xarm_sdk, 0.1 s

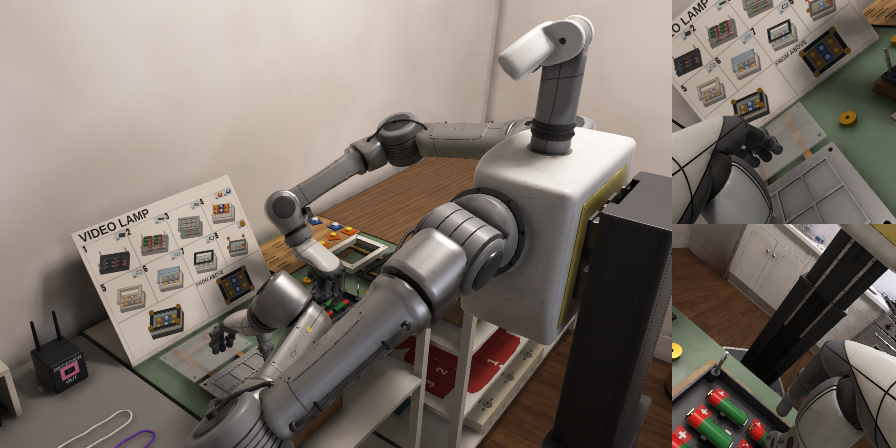R 480 40 69, 0 0 -100, -99 -10 0, 8, tips 16 34 133, 17 68 135, 7 48 69, -11 46 62. L 476 288 55, 2 0 -100, -100 0 -2, 104, tips 8 17 129, 25 -119 131, 6 -120 132, -11 -120 128. Base. Camera -246 914 830, 56 -70 -45, -78 -63 1
right.set_servo_cartesian([480.3, 40.2, 68.8, 180.0, 0.3, -84.1])
right.set_gripper_position(66)
right.move_thumb(15.9, 33.8, 133.2)
right.move_index(16.9, 68.2, 135.4)
right.move_middle(7.4, 48.0, 69.5)
right.move_ring(-10.7, 45.8, 61.9)
left.set_servo_cartesian([475.7, 288.2, 54.6, -178.7, 0.2, -89.9])
left.set_gripper_position(850)
left.move_thumb(8.0, 16.7, 129.3)
left.move_index(24.7, -118.6, 131.4)
left.move_middle(6.4, -119.5, 131.7)
left.move_ring(-11.1, -119.6, 127.6)
base.move(0.0, 0.0, 0.0)

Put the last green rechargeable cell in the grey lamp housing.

right.set_servo_cartesian([485.1, 12.3, 109.5, 179.7, 0.0, -61.5])
right.set_gripper_position(172)
right.move_thumb(14.2, 24.5, 133.9)
right.move_index(16.2, 76.7, 135.2)
right.move_middle(6.3, 47.4, 76.4)
right.move_ring(-10.7, 44.8, 68.0)
left.set_servo_cartesian([471.7, 285.5, 48.9, -178.8, 0.2, -89.9])
left.move_thumb(7.8, 16.4, 129.4)
left.move_index(24.6, -118.4, 130.8)
left.move_middle(6.4, -120.0, 131.4)
left.move_ring(-11.1, -119.5, 127.6)
